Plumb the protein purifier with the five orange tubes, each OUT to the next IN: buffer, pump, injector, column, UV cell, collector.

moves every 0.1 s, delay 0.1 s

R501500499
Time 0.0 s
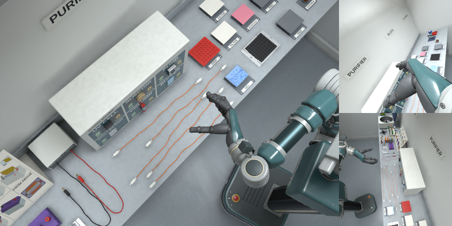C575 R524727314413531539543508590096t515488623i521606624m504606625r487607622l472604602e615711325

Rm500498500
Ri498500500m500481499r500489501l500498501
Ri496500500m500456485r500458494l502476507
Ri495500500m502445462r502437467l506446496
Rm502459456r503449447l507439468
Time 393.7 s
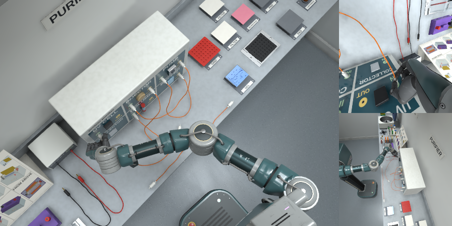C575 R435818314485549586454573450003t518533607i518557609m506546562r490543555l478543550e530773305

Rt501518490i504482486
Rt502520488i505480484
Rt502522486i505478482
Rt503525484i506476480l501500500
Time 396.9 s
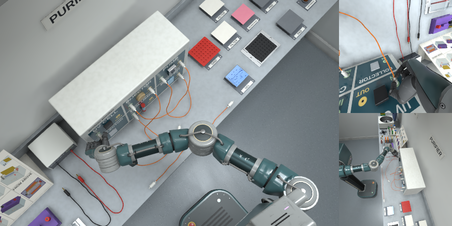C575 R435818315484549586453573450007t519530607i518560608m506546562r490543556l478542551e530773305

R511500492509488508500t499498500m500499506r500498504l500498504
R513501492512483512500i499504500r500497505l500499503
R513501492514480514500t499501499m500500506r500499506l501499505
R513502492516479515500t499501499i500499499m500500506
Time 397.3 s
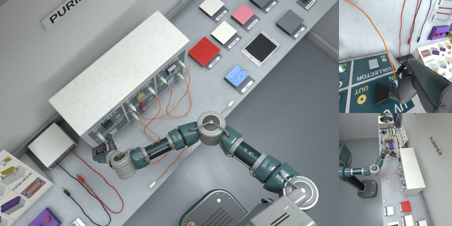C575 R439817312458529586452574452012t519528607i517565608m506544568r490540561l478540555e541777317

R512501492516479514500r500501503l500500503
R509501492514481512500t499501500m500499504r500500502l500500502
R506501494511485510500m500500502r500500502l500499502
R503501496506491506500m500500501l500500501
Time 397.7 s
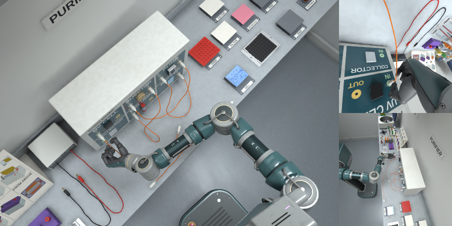C575 R442816309433502574451574454010t517529606i518565607m506544574r490541565l478539558e552781325

Rm500500501r500499501l501500501
hold
R500500499
Rt498504504i501497501m499497499
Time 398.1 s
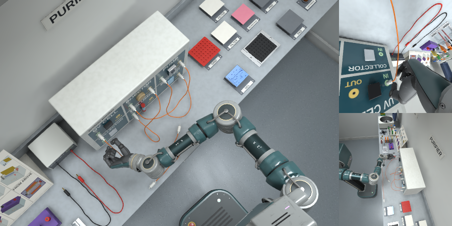C575 R442817309431500572451574454010t517530606i518565607m506543574r490540566l479539559e553781326

Rm500500503
Rt499504504m500501504
Rt499502504i501497501m500501504
Ri501497501m500501504
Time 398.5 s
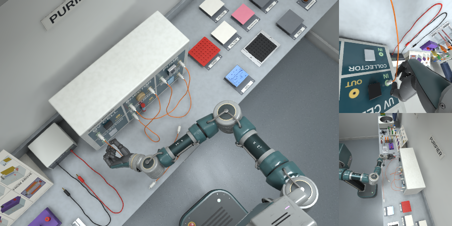C575 R442817309431500572451574454004t516533611i519562609m506543577r490540566l479539559e553781326

Rt498500504i501497501m500502504
Rt498499503i501497501m500502504
Rt498498503i501497501m499502504
Rt498498503i501497501m499502504
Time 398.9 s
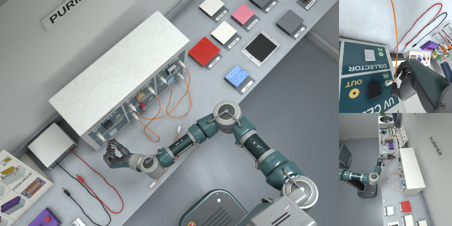C575 R442817309431500572451574454004t513533616i520558610m506545583r490540566l479539559e553781326

Ri501497501m500502504
Rt499498502m500502504
Rt499498502i500499501m500501503
Ri500500501m500500503
Rt499499502i500500502
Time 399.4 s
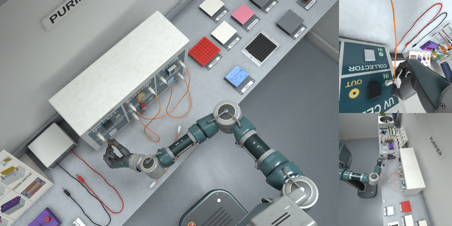C575 R442817309431500572451574454007t511529619i521555612m505547589r490540566l479539559e553781326

Rt499499501m500500502
Rt499499501i500501501m500500502
R500500500t499499501i500502502m500500502
Rt499498501m500500502
Rt499497502m500500502
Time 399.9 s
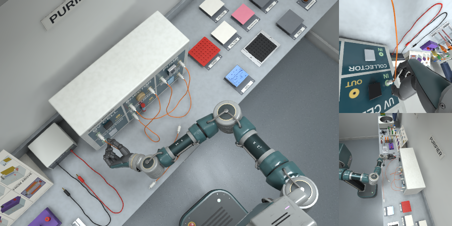C575 R442817309431500572451574454009t510528621i521557615m505547592r490540566l479539559e553781326

R499500499t499496502i500501501m500500502
Rt499496502i500501502m500500502
Rm500500502
R500500499i500501502m500500502
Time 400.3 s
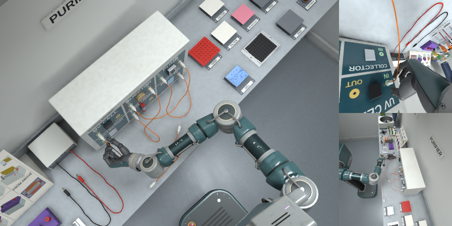C575 R442817309431500572451574454014t509524623i521558617m505547594r490540566l479539559e553781326

Ri500502502m500500502
R500500500i500502502m500500502
Ri500502502m500500502
Ri500503502m500500502
R499499499m500500502
Ri500503502m500500502
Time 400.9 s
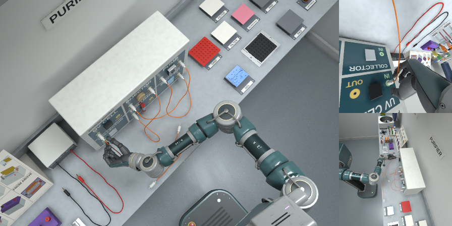C575 R442817310431500572451574454017t508523624i521562620m505547598r490540566l479539559e553781326

R499500499m500500502
R500500500i500502501m500500502
R500500500i500502501m500500502e499497500
Ri500502501m500500502e498496500
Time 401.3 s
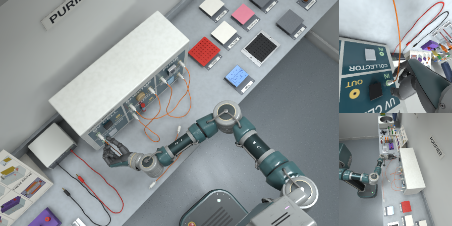C575 R441817310431500572451574454018t508523624i521565622m505547601r490540566l479539559e553781326

Ri500502501m500500502
Ri500502501m500500502
Ri500502501m500501502
Ri500502501m500501502
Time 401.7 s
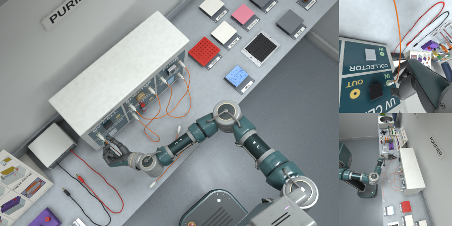C575 R441817310431500572451574454019t508523624i521567623m505547603r490540566l479539559e553780326

Ri500502501m500501502
Ri500502501m500500502
Ri500502501m500500502
Rm500500502
Rm500501502
Rt501508500i500497500m500496500
Rt500505501i501497500m500496500
